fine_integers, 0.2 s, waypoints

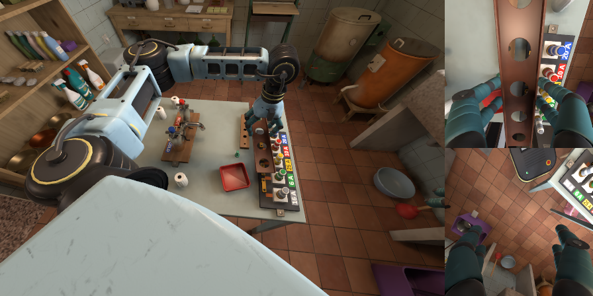R 388 -322 254, 0 0 -100, 38 93 0, 112, tips 19 -66 131, 19 66 131, -19 66 131, -19 -66 131. L 463 124 147, -1 1 -100, 55 -84 -1, 53, tips 19 35 131, 19 -34 131, -19 -34 131, -19 35 131. Base. Head 35 57. Camera 111 39 546, 44 31 -84, 57 -82 0
38807,-32166,25426,-6029,-30822,46,11170,1855,-6586,13115,1857,6570,13121,-1857,6570,13121,-1857,-6571,13121,46262,12433,14676,-30015,-8956,79,5272,1850,3502,13077,1857,-3390,13104,-1857,-3376,13090,-1857,3522,13117,0,0,0,6105,9951

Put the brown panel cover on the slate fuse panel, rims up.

38792,-32181,25422,-6023,-30817,25,11170,1856,-6583,13116,1857,6567,13122,-1857,6567,13122,-1857,-6567,13122,45597,6496,12747,-30248,-8387,38,3776,1847,2444,12957,1857,-1760,12828,-1857,-1747,12808,-1857,1936,12896,-25,8,0,6102,9952
